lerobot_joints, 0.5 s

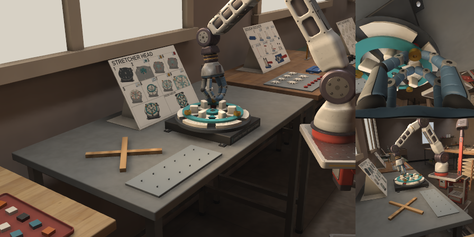R joints 26 26 108 8 59 113, 731 -176 94, -13 20 -97, -81 -58 -1, 22, tips 18 -18 147, 18 19 147, -18 6 142, -18 -6 142. Torso joints 373. Base. Camera 771 1426 584, 7 -94 -34, -100 -7 -2
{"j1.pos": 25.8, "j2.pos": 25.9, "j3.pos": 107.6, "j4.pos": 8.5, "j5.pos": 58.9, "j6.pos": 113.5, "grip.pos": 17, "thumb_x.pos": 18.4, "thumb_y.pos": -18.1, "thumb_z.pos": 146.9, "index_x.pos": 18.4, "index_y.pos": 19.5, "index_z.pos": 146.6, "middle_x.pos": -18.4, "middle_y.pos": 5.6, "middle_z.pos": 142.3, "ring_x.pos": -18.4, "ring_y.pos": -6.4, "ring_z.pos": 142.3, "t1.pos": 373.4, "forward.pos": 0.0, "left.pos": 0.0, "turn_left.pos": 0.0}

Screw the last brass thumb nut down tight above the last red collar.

{"j1.pos": 25.9, "j2.pos": 25.9, "j3.pos": 107.6, "j4.pos": 8.7, "j5.pos": 58.7, "j6.pos": 114.1, "grip.pos": 20, "thumb_x.pos": 18.2, "thumb_y.pos": -19.6, "thumb_z.pos": 147.0, "index_x.pos": 18.4, "index_y.pos": 21.5, "index_z.pos": 146.8, "middle_x.pos": -18.4, "middle_y.pos": 9.0, "middle_z.pos": 143.0, "ring_x.pos": -18.4, "ring_y.pos": -9.6, "ring_z.pos": 142.8, "t1.pos": 373.4, "forward.pos": 0.0, "left.pos": 0.1, "turn_left.pos": 0.0}
